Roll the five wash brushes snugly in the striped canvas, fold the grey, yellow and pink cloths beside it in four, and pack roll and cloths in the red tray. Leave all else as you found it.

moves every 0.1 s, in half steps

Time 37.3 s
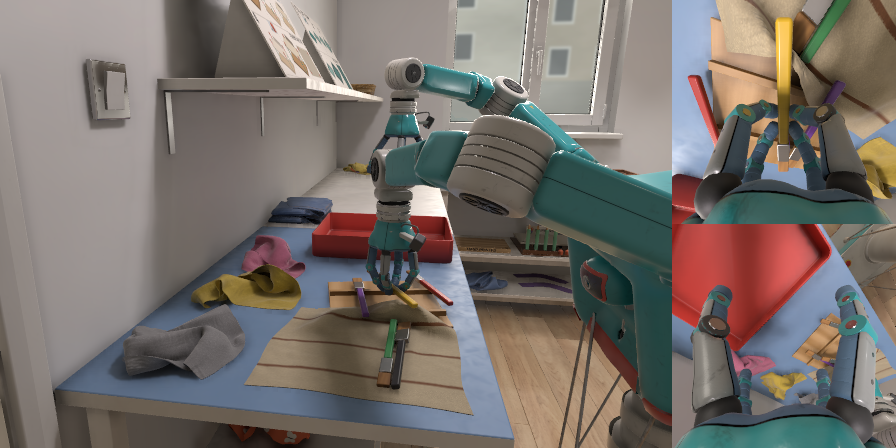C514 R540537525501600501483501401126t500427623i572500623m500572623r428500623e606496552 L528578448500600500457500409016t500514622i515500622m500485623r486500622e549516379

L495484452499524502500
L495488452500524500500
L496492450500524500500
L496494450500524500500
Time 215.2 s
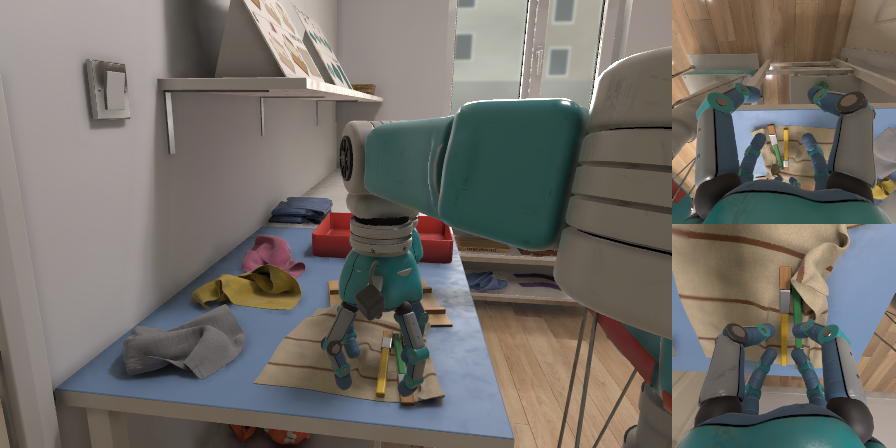C514 R522575409496600501560503420030t500478623i521500623m500521623r479500623e549520477 L513564359500600500418500442069t500542623i541500623m500459623r459500623e537508290

R483564444499502493500r500500499
R493542471m500501500r499500500
R500512491498500499500
hold
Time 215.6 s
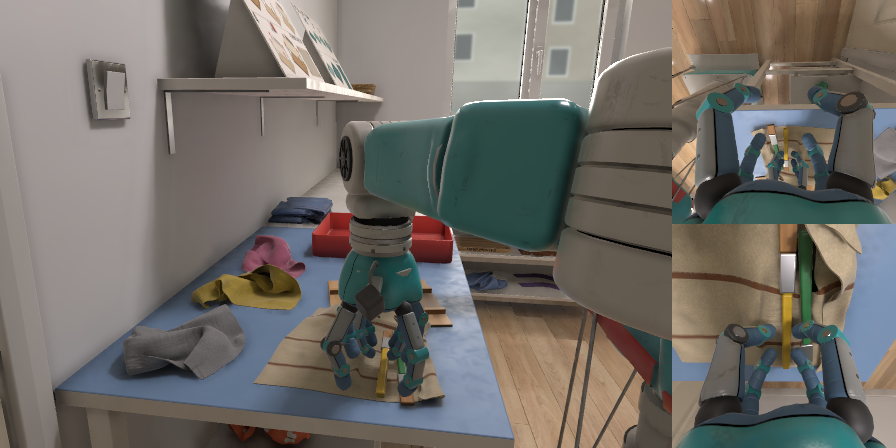C514 R520584401500600500559500419029t500479623i521500623m500521623r479500623e548526468 L513564359500600500418500442069t500542623i541500623m500459623r459500623e537508290

hold
R499504482500502500500
R497512463
R497516453500502500500
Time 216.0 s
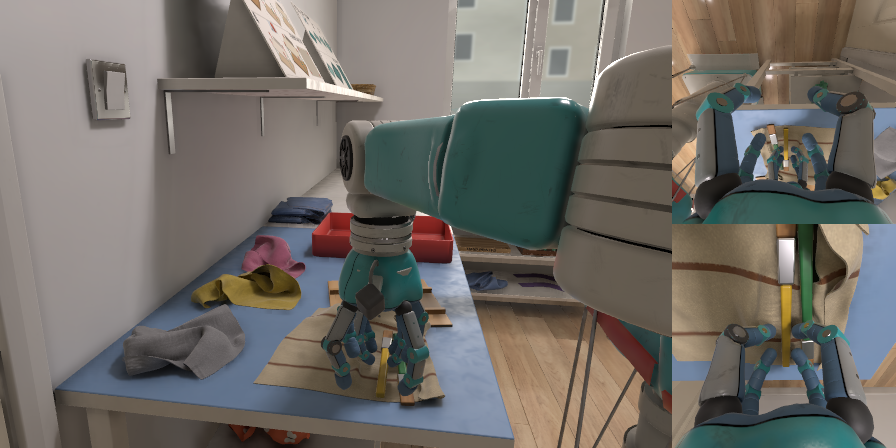C514 R520586398500600500558500419029t500479623i521500623m500522623r479500623e548527464 L513564359500600500418500442069t500542623i541500623m500459623r459500623e537508290

R496516459
R497512472
R497510488e500500485
R497506497
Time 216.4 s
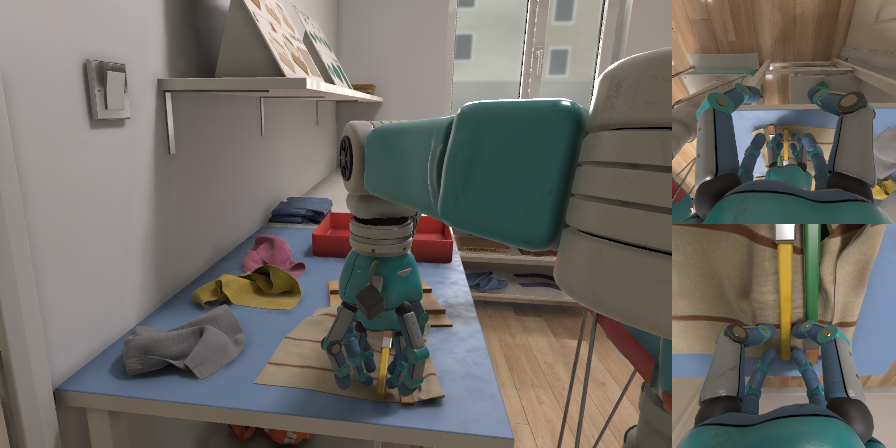C514 R519589391500600500558500418029t500479623i521500623m500522623r479500623e549528457 L513565359500600500418500442069t500542623i541500623m500459623r459500623e537508290

R496504500
R496502500
R497504501
hold
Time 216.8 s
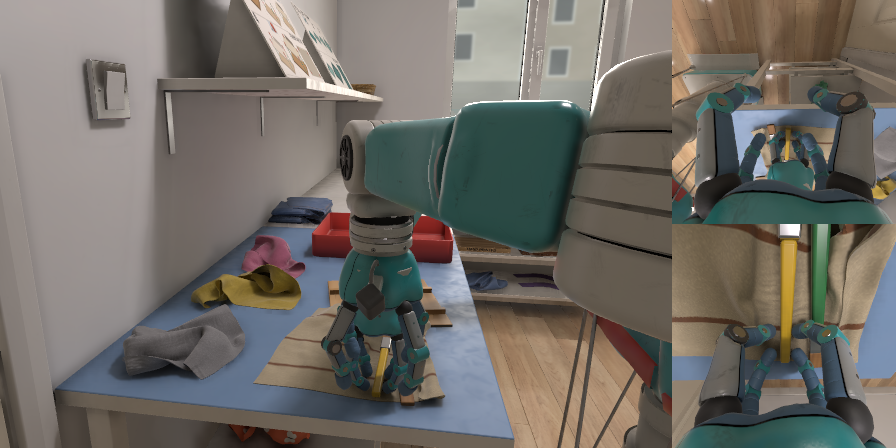C514 R517591392500600500558500418029t500479623i521500623m500522623r479500623e549529457 L513564359500600500418500443069t500542623i541500623m500459623r459500623e537508290

R499498502
Rt500504500i496500500m500495500r504500500
Rt500505500r505500500
Rt500505500i495500500m500494500r505500500
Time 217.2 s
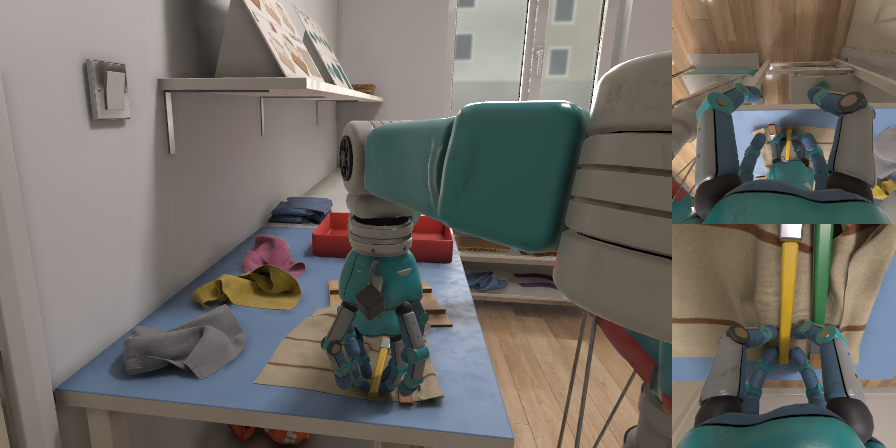C514 R517591392500600500558500418024t500482623i519500623m500519624r481500623e549529457 L513564359500600500418500442069t500542623i541500623m500459623r459500623e537508290

Rt500505500i495500500m500494500r505500500
Rt500505500i499500500m500494500r506500500
Rt500501499i499500499m500498499r501500499
Rt500505498i492500497m500492497r507500497
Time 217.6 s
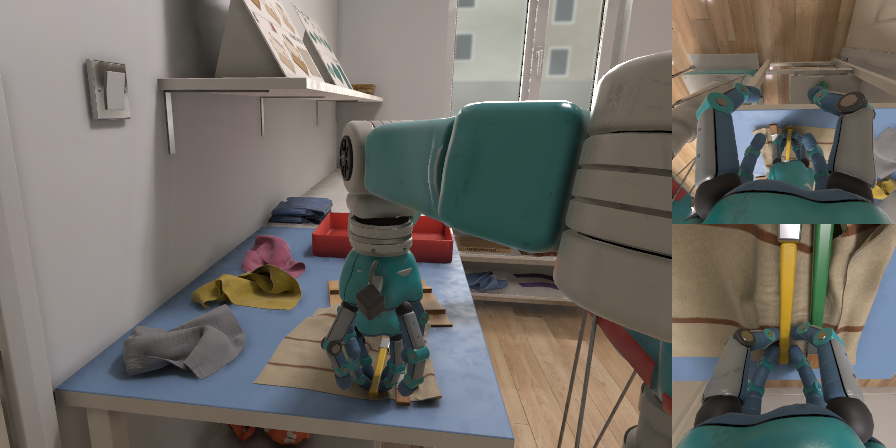C514 R517591392500600500558500418018t500485624i518500624m500516624r484500624e549529457 L513564359500600500418500442069t500542623i541500623m500459623r459500623e537508290

Rt500509496i486500494m500487493r513500494
Rt500511495i483500493m500484492r516500493
Rr515500493
hold
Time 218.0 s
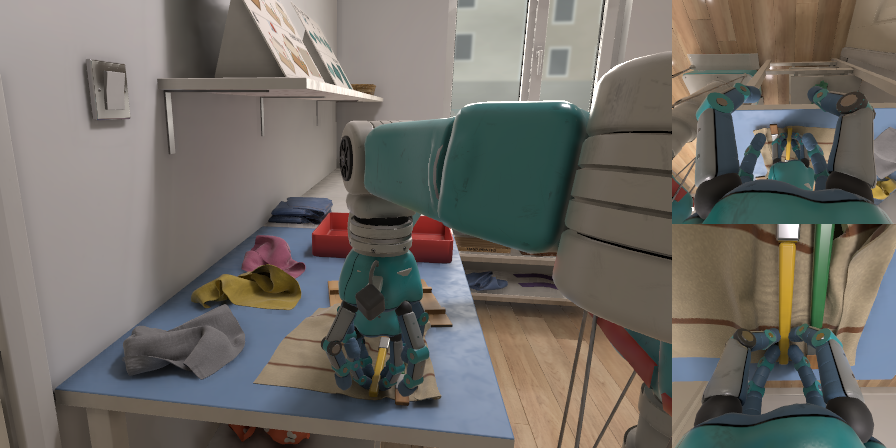C514 R517591392500600500558500418015t500486623i515500623m500514623r486500623e549529457 L513564359500600500418500442069t500542623i541500623m500459623r459500623e537508290

hold
hold
R502490501
R501482503
R501478503
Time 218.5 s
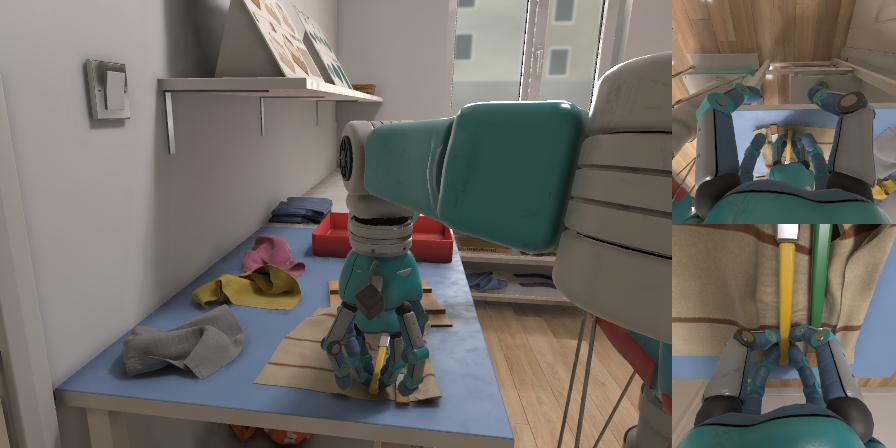C514 R517589392500600500558500418015t500486623i515500623m500514623r486500623e549528457 L513564359500600500418500442069t500542623i541500623m500459623r459500623e537508290

R501478503
R502478501
R501480503
R501488503502500501500
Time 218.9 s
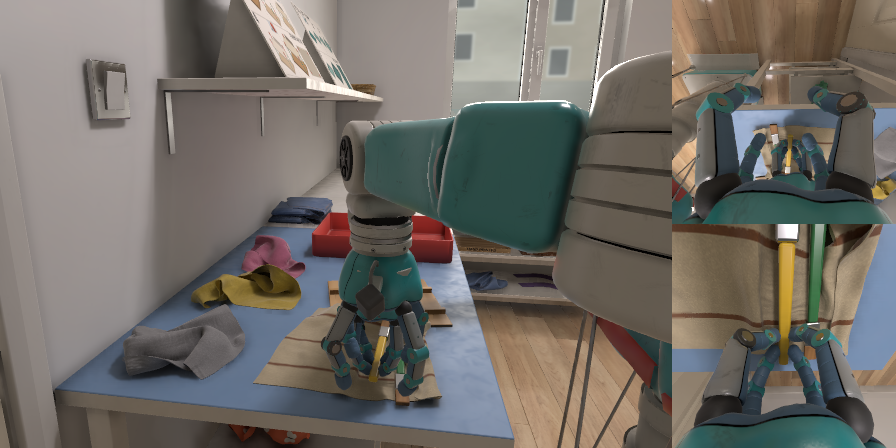C514 R517585393500600500558500418015t500486623i515500623m500514623r486500623e549526458 L513564359500600500418500442069t500542623i541500623m500459623r459500623e537508290

R502494501
hold
hold
R495466517498498499500
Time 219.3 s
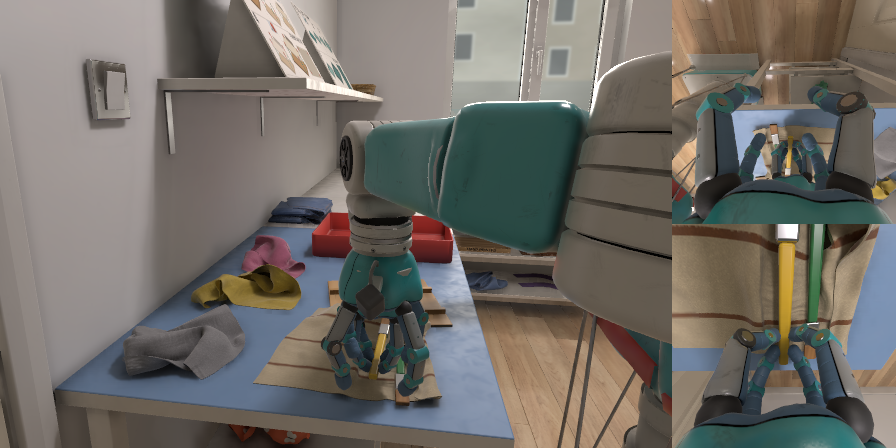C514 R517585393500600501558501418015t500486623i515500623m500514623r486500623e549526458 L513564359500600500418500442069t500542623i541500623m500459623r459500623e537508290

R487438538498494499500
R484436561497492501500
R487452573497492501500
R488464582498492499500
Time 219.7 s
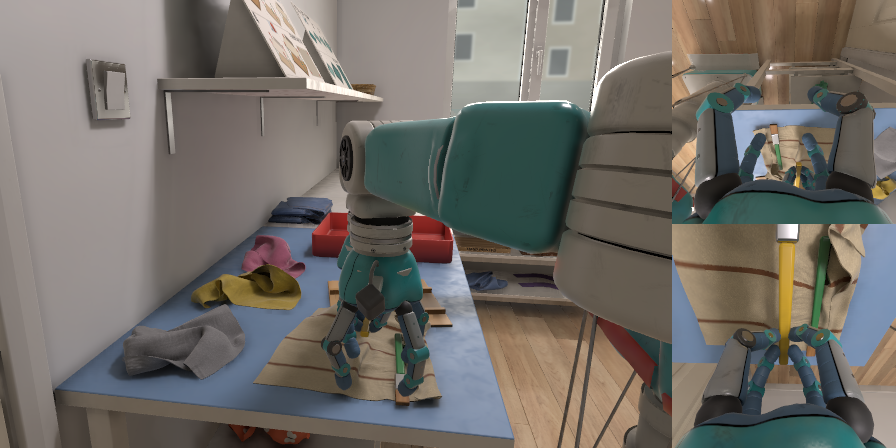C514 R514574404500600498562499421015t500486623i515500623m500514623r486500623e548520469 L513564359500600500418500442069t500542623i541500623m500459623r459500623e537508290

R489474585498490499500e510484577
R488482587497490501500
R489488589499492502500
R491496590500492500500
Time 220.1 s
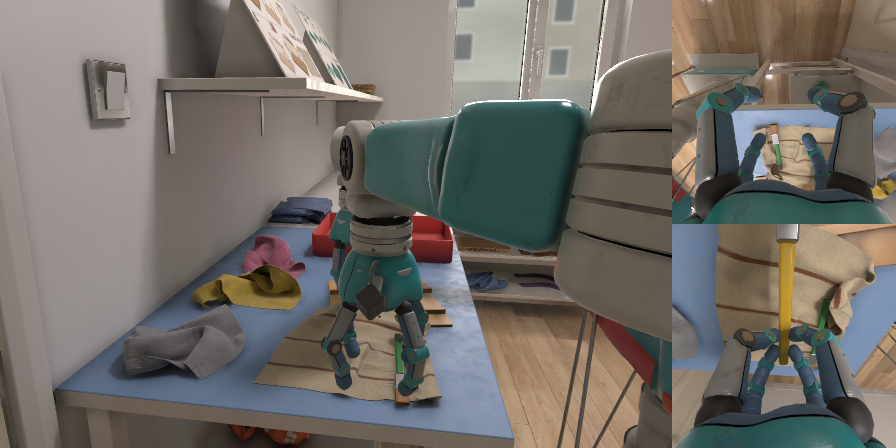C514 R511570423500600497567498426015t500486623i515500623m500514623r486500623e551518486 L513564359500600500418500442069t500542623i541500623m500459623r459500623e537508290

R491502588498492499500
R490508587498492499500
R489514589498492499500
R490518585500492500500
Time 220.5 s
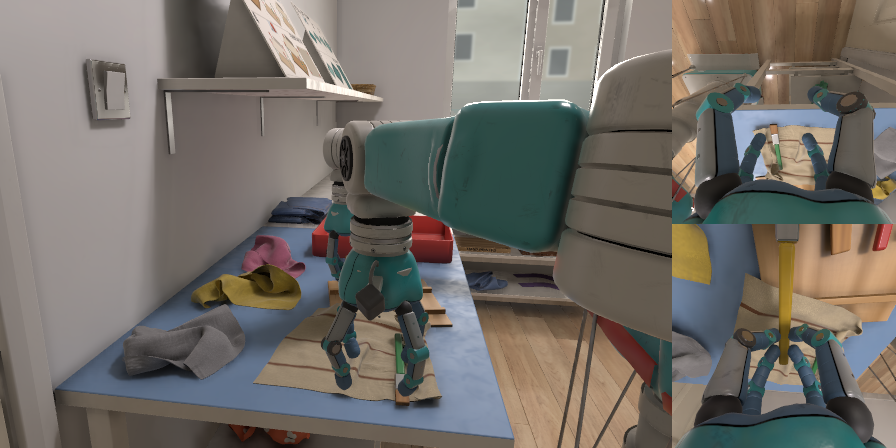C514 R508572442501600495571496430015t500486623i515500623m500514623r486500623e555521500 L513565359500600500418500442069t500542623i541500623m500459623r459500623e537508290

R492524582499492502500e527510552
R491532579497492501500e527512547
R491538575498492499500
R494536558500494500500
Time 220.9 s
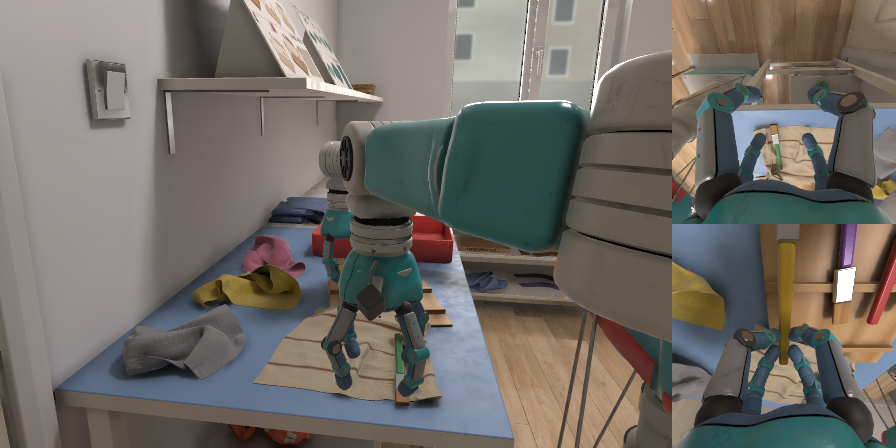C514 R506579459501600494575495434015t500486623i515500623m500514623r486500623e561524509 L513565359500600500418500443069t500542623i541500623m500459623r459500623e537508290

R495530541500494500500
R496526533
R497526531499496502500t500507497i489500495m500489495r511500495
R498516519t500502499i496500499m500496499r504500499
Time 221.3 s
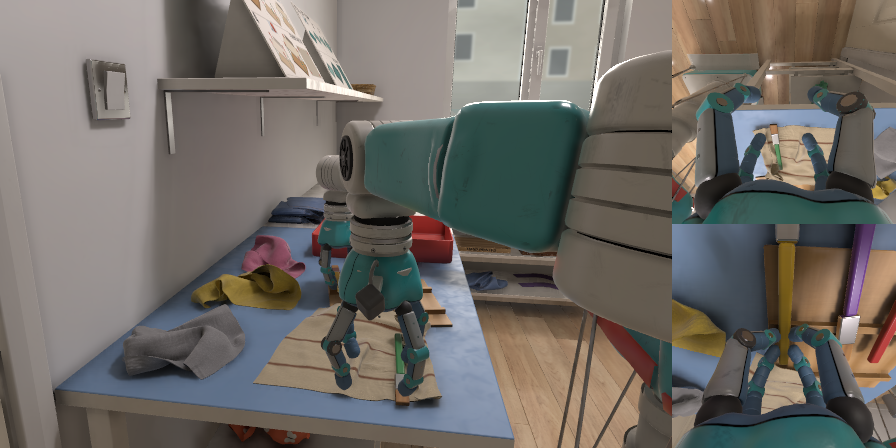C514 R504586467501600493578495437015t500486623i515500623m500514623r486500623e563527513 L513564359500600500418500442069t500542623i541500623m500459623r459500623e537508290

R499502506500500500500t500499500i501500500m500501500r499500500
Rt500498500i502500500m500502500r498500500
Rt500497499i503500499m500503499r497500499
Rt500496499i504500499m500504499r496500499
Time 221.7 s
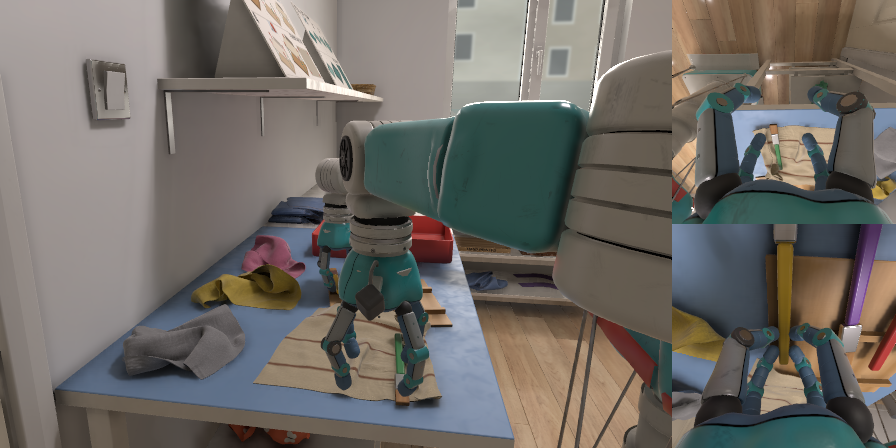C514 R504587468501600493578495437020t500483624i517500624m500517624r483500624e563528513 L513564359500600500418500442069t500542623i541500623m500459623r459500623e537508290

Ri504500500
Rt500498500
R503494499m500502500
R504480495502502501500
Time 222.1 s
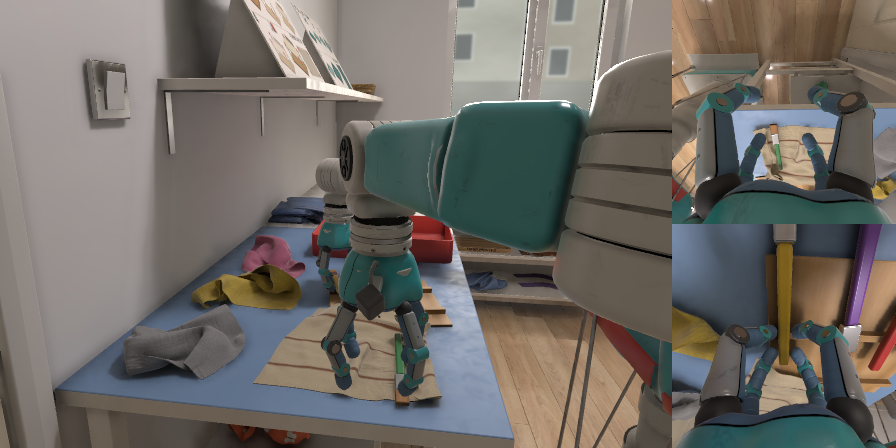C514 R504587468501600493578495437026t500480623i520500623m500520623r480500623e563527513 L513564359500600500418500442069t500542623i541500623m500459623r459500623e537508290

R506466492504504502500t500499500
R509458491506504501500
R509458491506504501500t500499500m500501500r499500500
R507458490506504501500
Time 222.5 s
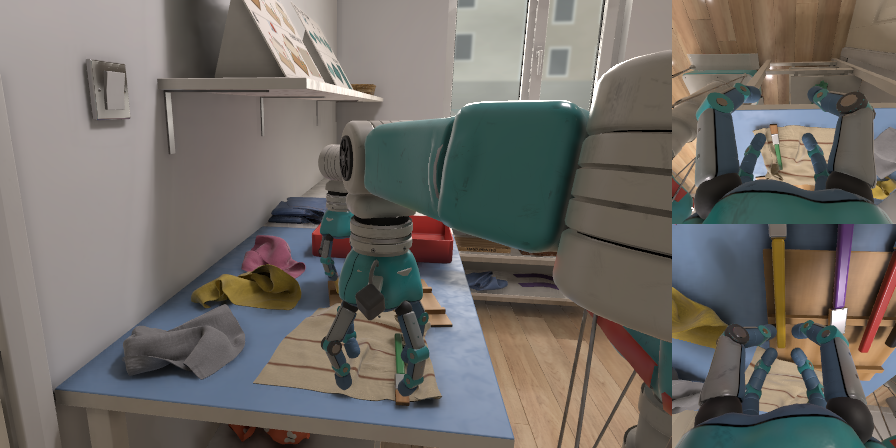C514 R505579466500600497576498435028t500480623i521500623m500521623r480500623e563523513 L513564359500600500418500442069t500542623i541500623m500459623r459500623e537508290

R509462491506504501500
R506474492
hold
R502496501500502500500
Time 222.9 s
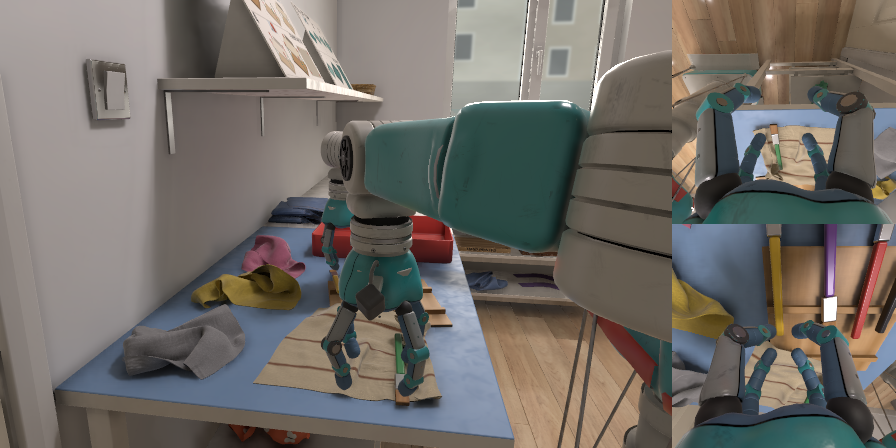C514 R506574465500600500575500434029t500479623i521500623m500521623r479500623e562521512 L513564359500600500418500442069t500542623i541500623m500459623r459500623e537508290

R502498501
hold
R503496493
R509488460500502500500
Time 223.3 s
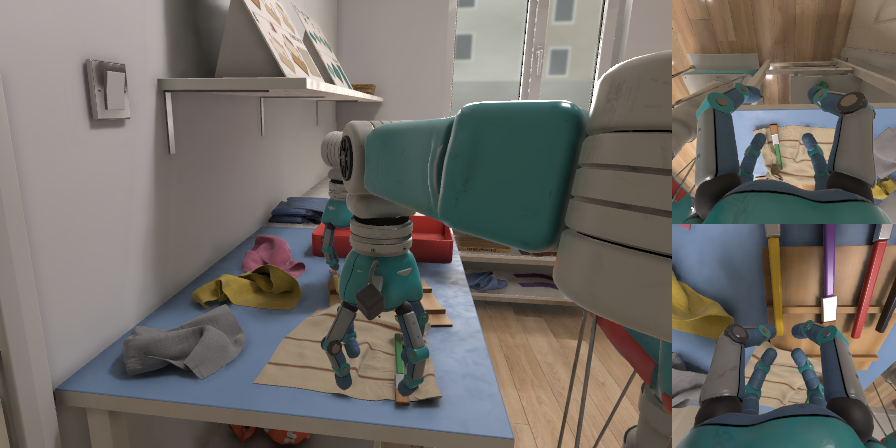C514 R506574464500600500574500433029t500479623i521500623m500521623r479500623e562521512 L513564359500600500418500442069t500542623i541500623m500459623r459500623e537508290

R518480425500504500500e478486466
R523478409500504500500
R524482406500506500500
R526486407500506500500
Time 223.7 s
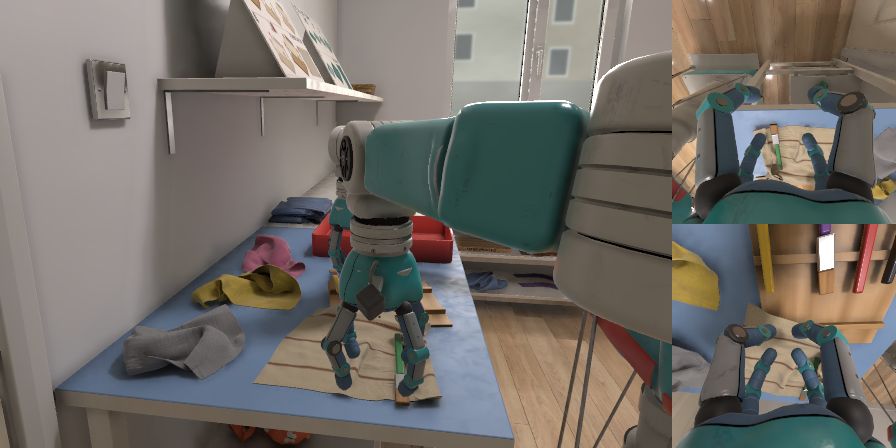C514 R511571447500600500572500430029t500479623i521500623m500521623r479500623e557518503 L513564359500600500418500442069t500542623i541500623m500459623r459500623e537508290

R526488407500506500500
R528494407498506499500
R530500408498506499500
R530508408500506500500e480498436
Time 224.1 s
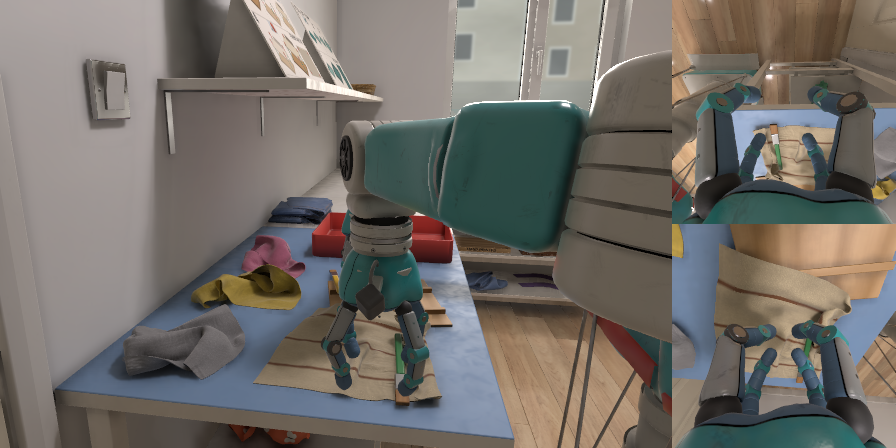C514 R516570427500600500569500427029t500479623i521500623m500521623r479500623e552519491 L513564359500600500418500442069t500542623i541500623m500459623r459500623e537508290

R529514410500506500500
R530524413500504500500
R531538420500504500500
R528554432498506499500
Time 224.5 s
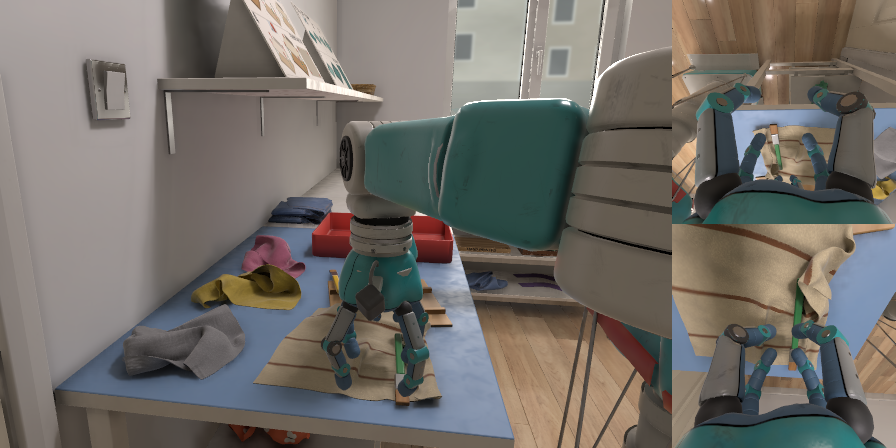C514 R523576409500600500566500425029t500479623i521500623m500521623r479500623e549521477 L513565359500600500418500442069t500542623i541500623m500459623r459500623e537508290

R524562445498506499500
R516540470
hold
hold
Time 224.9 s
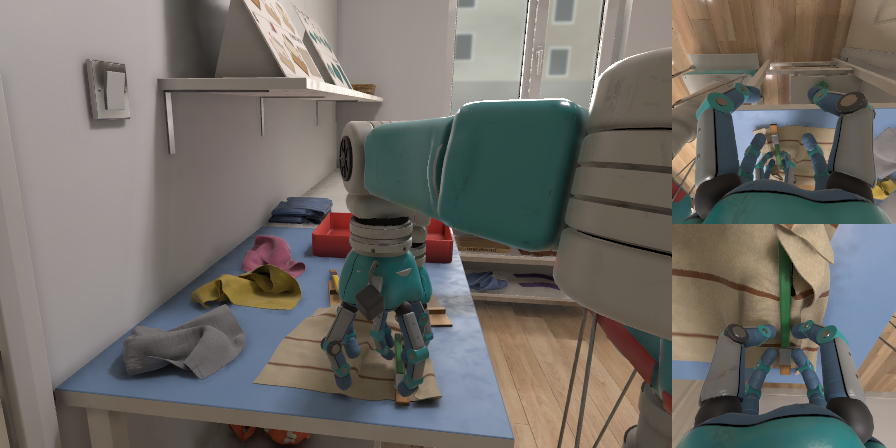C514 R526585401500600500564500423029t500479623i521500623m500521623r479500623e548526471 L513565359500600500418500443069t500542623i541500623m500459623r459500623e537508290

hold
R500506500
R499514502
R499516502
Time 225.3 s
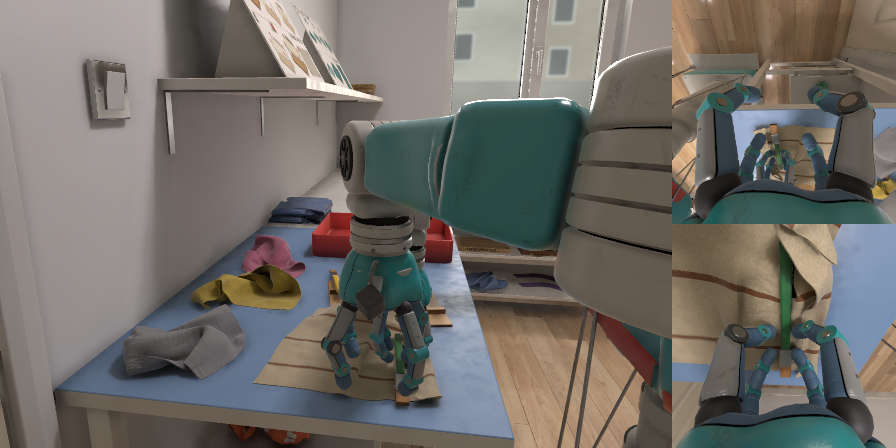C514 R526586401500600500564500423029t500479623i521500623m500521623r479500623e548527471 L513564359500600500418500442069t500542623i541500623m500459623r459500623e537508290

R500516500502502501500
R502516501
R502516501
hold
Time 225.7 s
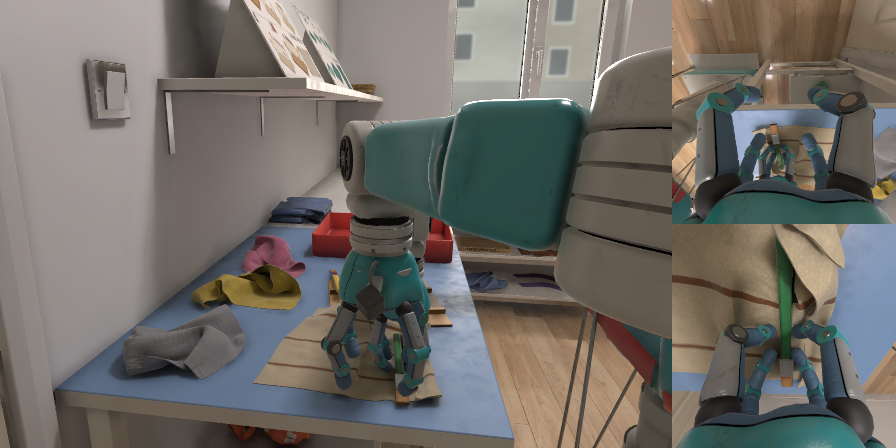C514 R526590402500600500563500423029t500479623i521500623m500521623r479500623e549529470 L513564359500600500418500442069t500542623i541500623m500459623r459500623e537508290

R500500500
Rt500504500i495500500m500496500r504500500
Rm500495500
R502498501t500504500i494500500r505500500
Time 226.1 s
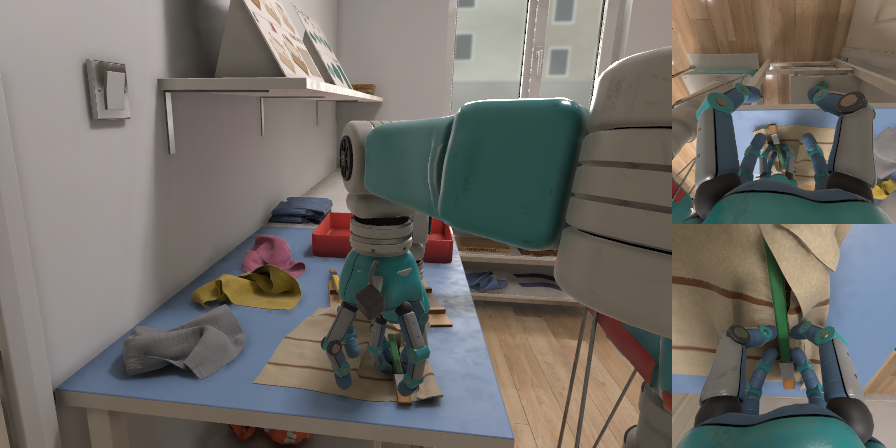C514 R526591402500600500563500423024t500482623i518500623m500519623r481500623e549529470 L513564359500600500418500442069t500542623i541500623m500459623r459500623e537508290

Rt500505500i494500500m500495500r505500500
Rt500499500i494500499m500495500r505500500
Rt500499500i498500499m500497500r500500499
Rt500505498i492500496m500494497r506500497
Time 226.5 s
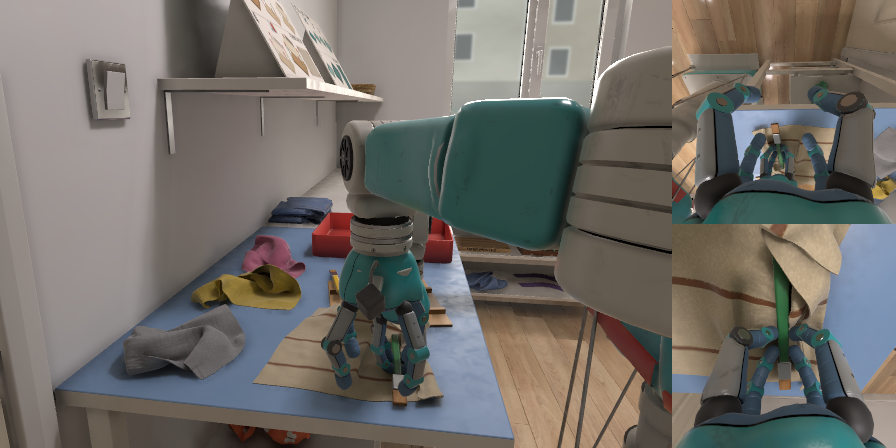C514 R526591402500600500563500423021t500482623i516500624m500516624r484500624e549529470 L513564359500600500418500442069t500542623i541500623m500459623r459500623e537508290

Rt500509497i488500494m500490495r511500495
hold
Rr510500496
Rt500507497
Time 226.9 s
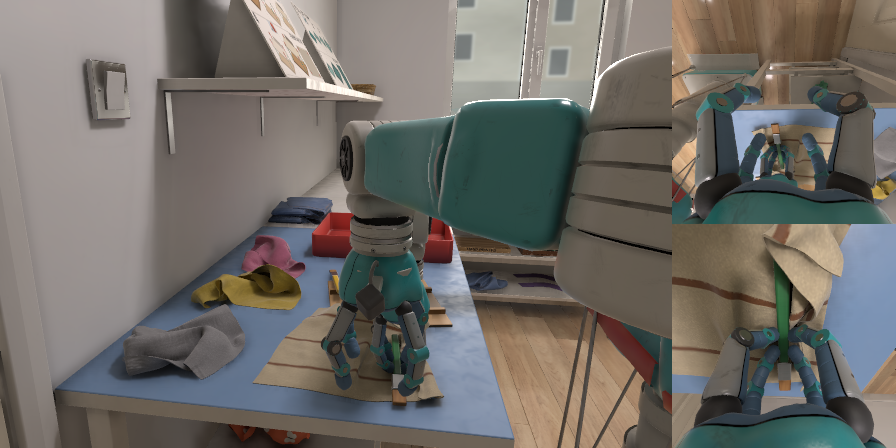C514 R526591402500600501563500423017t500484623i514500623m500515623r485500623e549529471 L513564359500600500418500442069t500542623i541500623m500459623r459500623e537508290

hold
hold
R493494501500498500500
R486488502500496500500
R481486503499496502500
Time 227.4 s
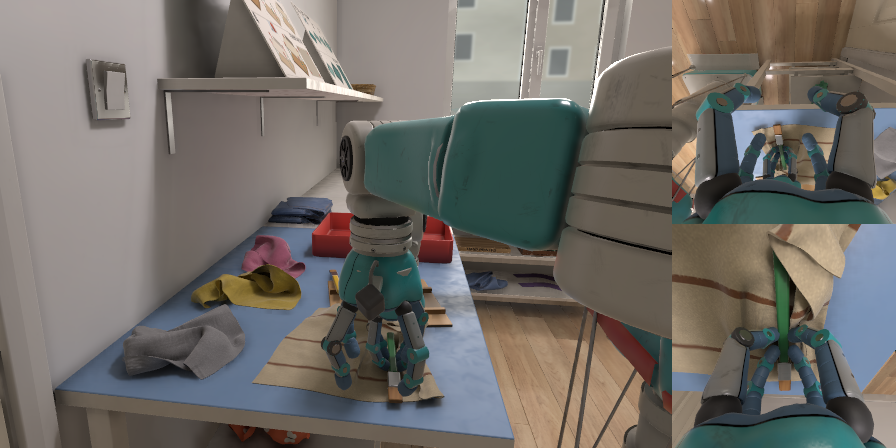C514 R524590402500600500565500424017t500484623i514500623m500515623r485500623e549529470 L513565359500600500418500442069t500542623i541500623m500459623r459500623e537508290

R481486503499496502500
R483484503
R486482502500496500500
R488480501
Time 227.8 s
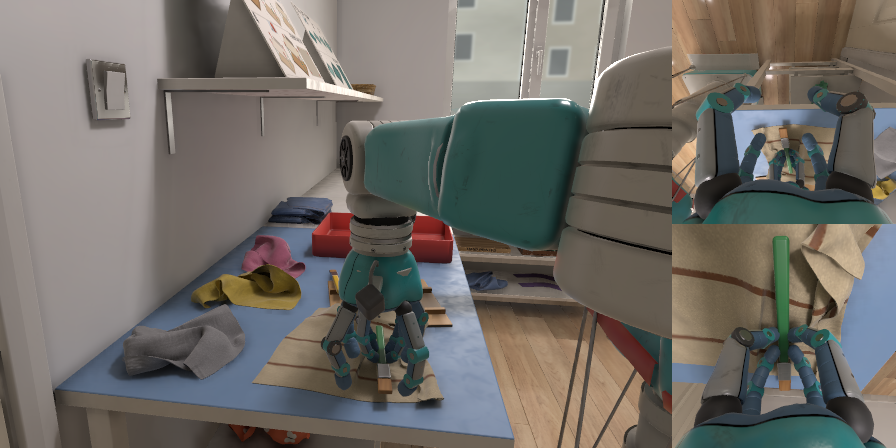C514 R520587403500600500567500426017t500484623i514500623m500515623r485500623e548528470 L513564359500600500418500442069t500542623i541500623m500459623r459500623e537508290

R491478500500496500500
R496476500
R497478501500496500500
R497484501
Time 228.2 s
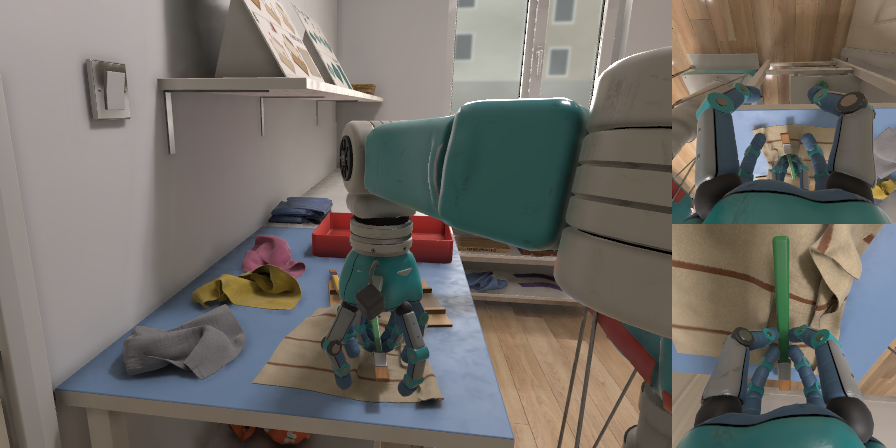C514 R518583403500600500569500428017t500484623i514500623m500515623r485500623e548525469 L513564359500600500418500442069t500542623i541500623m500459623r459500623e537508290

hold
hold
hold
R499474526497498501500e500482529
R493452554
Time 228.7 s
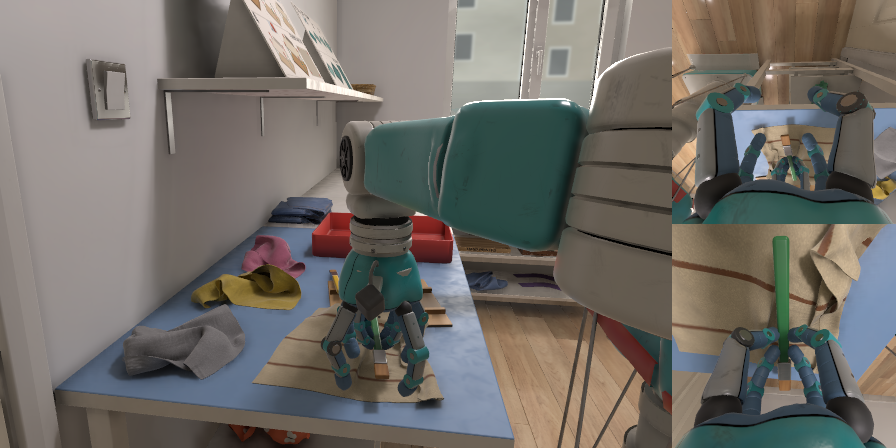C514 R518581405500600499569500428017t500484623i514500623m500515623r485500623e548524471 L513565358500600500418500442069t500542623i541500623m500459623r459500623e537508290

R493450576497496501500
R496464579498494499500
R496474583498494499500
R497480586498496499500
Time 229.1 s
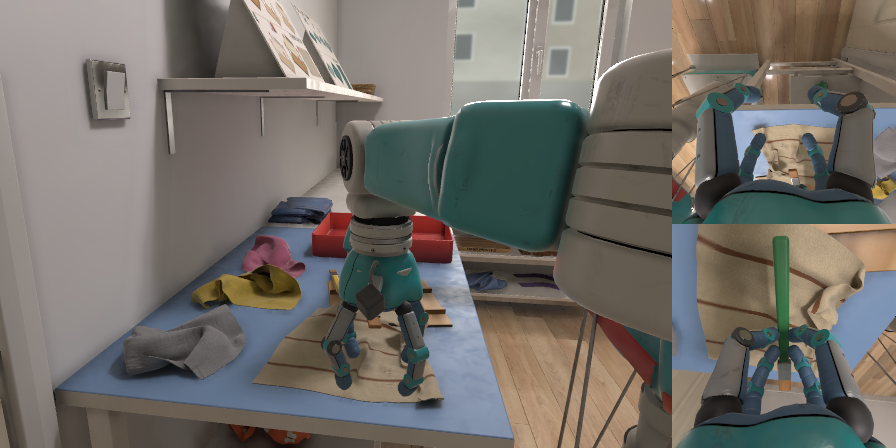C514 R516573421500600498572498430017t500484623i514500623m500515623r485500623e551520487 L513564359500600500418500443069t500542623i541500623m500459623r459500623e537508290

R499486587498496499500
R499490587497496501500
R498498589497496501500e534496572
R499502587498496499500
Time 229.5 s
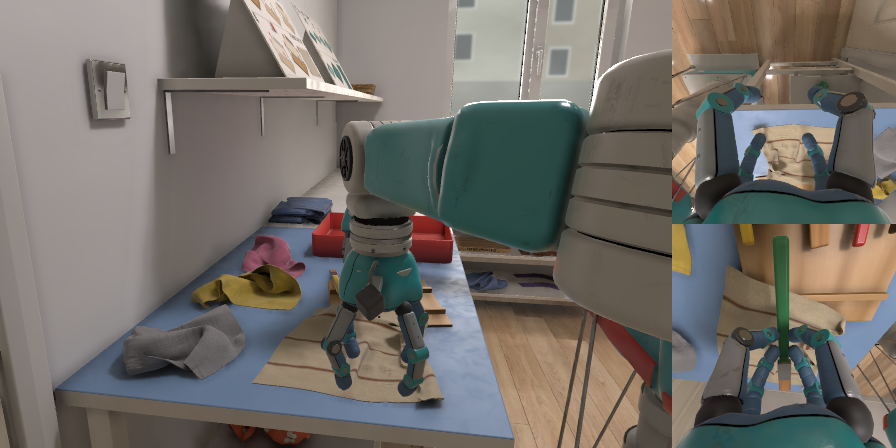C514 R515571440500600495574497432017t500484623i514500623m500515623r485500623e557519503 L513565359500600500418500442069t500542623i541500623m500459623r459500623e537508290

R497508586498494499500
R498512584
R495518585498496499500
R495524581498496499500
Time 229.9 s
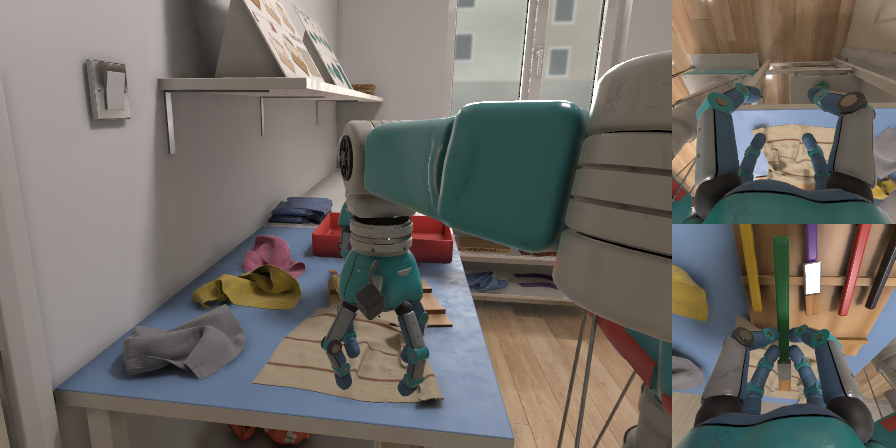C514 R514574458501600494576495435017t500484623i514500623m500515623r485500623e564521514 L513564359500600500418500442069t500542623i541500623m500459623r459500623e537508290

R495534581497496501500
R495538575497496501500
R496536557498496499500
R496530540500496500500
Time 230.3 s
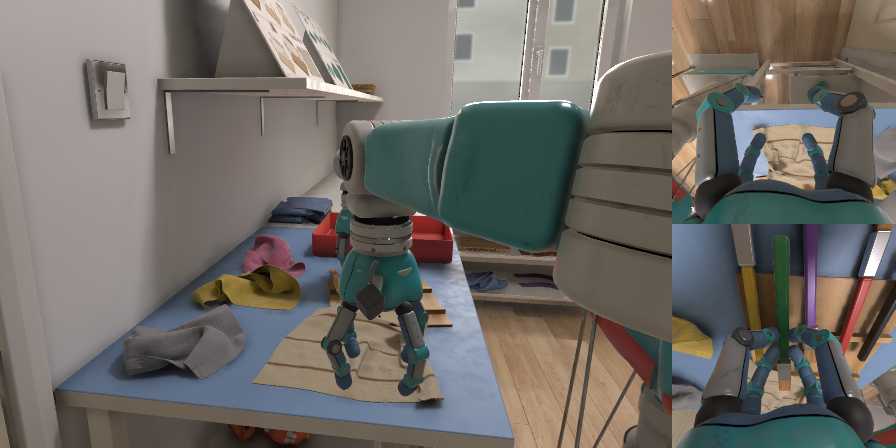C514 R513583474501600491578494437017t500484623i514500623m500515623r485500623e571525522 L513564359500600500418500442069t500542623i541500623m500459623r459500623e537508290

R495526531
R498524530499498502500t500505498i492500497m500493497r507500497e509506509
R500514520t500502499i497500499m500498499r502500499
Rt500499500i501500500m500501500r499500500
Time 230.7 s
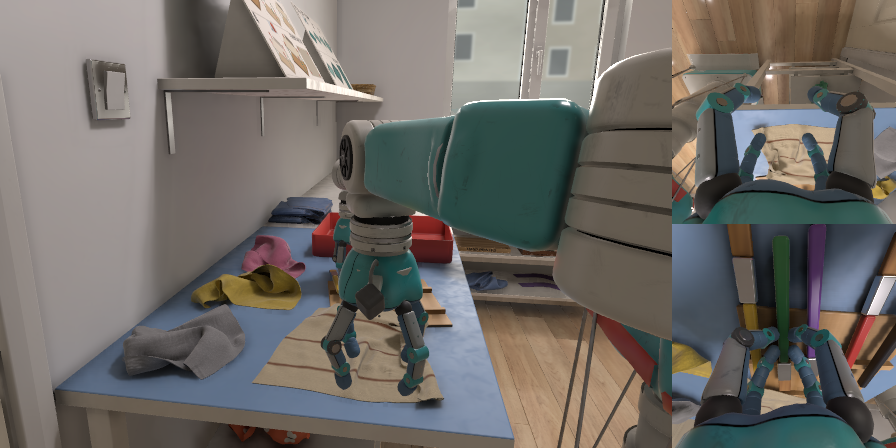C514 R512588480501600491579494439018t500484623i514500623m500515623r485500623e573527523 L513564359500600500418500442069t500542623i541500623m500459623r459500623e537508290

Rt500498500i502500500m500502500r498500500
Rt500497500i503500500m500503500r497500500
Rt500497500i503500500m500504500r497500500
Rt500497500i503500500r497500500
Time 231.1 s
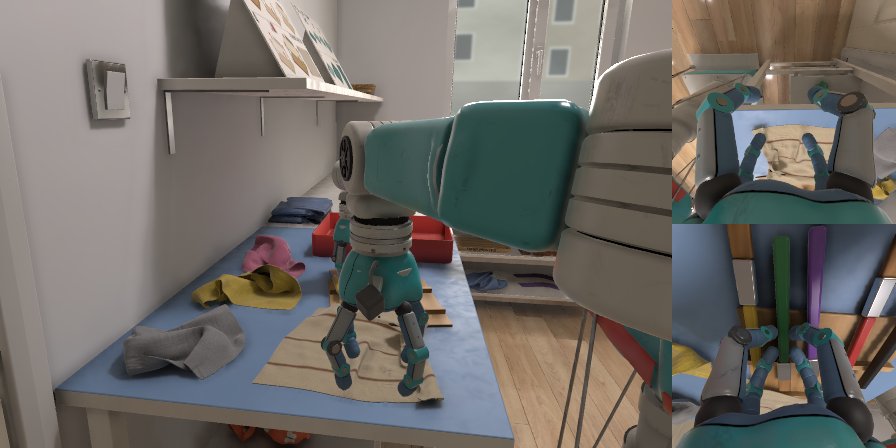C514 R512588480501600491579494439024t500481624i517500624m500518623r482500623e573527523 L513565359500600500418500442069t500542623i541500623m500459623r459500623e537508290

Rt500499500i503500500
Rr499500500
hold
R501494498t500499500i502500500m500502500r498500500
R498482495503504499500
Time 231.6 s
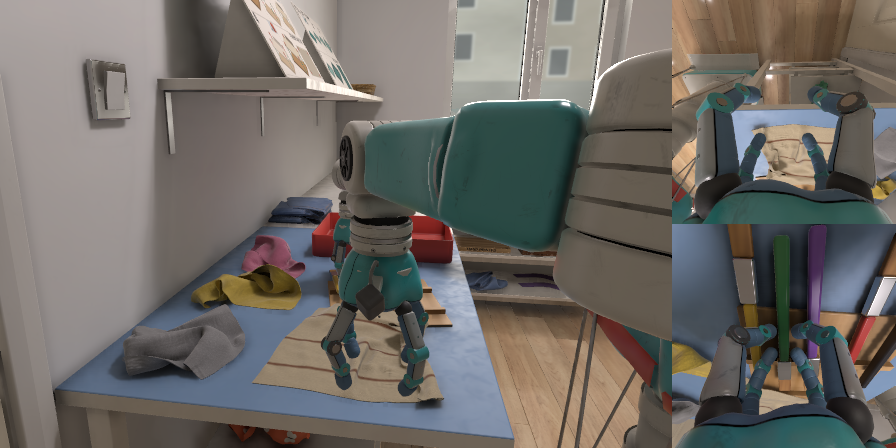C514 R511587479501600491579494439028t500479624i520500624m500521623r479500623e573527523 L513564359500600500418500442069t500542623i541500623m500459623r459500623e537508290

R498466490506506501500t500497500i503500500m500503500r497500500
R497458488508506501500
R497458488508506501500t500497500i503500500m500503500r497500500
R494458489506506501500
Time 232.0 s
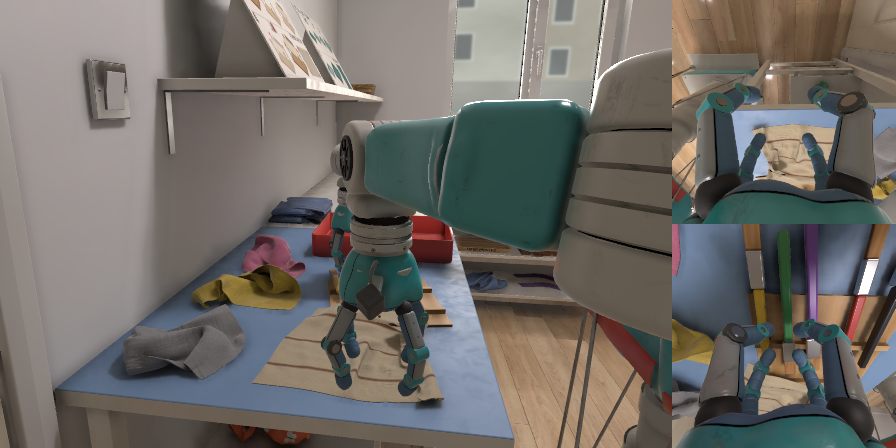C514 R510580477500600497576498435034t500476624i523500624m500523623r477500623e570523521 L513564359500600500418500442069t500542623i541500623m500459623r459500623e537508290

R496460489506506501500
R499474493504504500500
R502490496
hold
hold
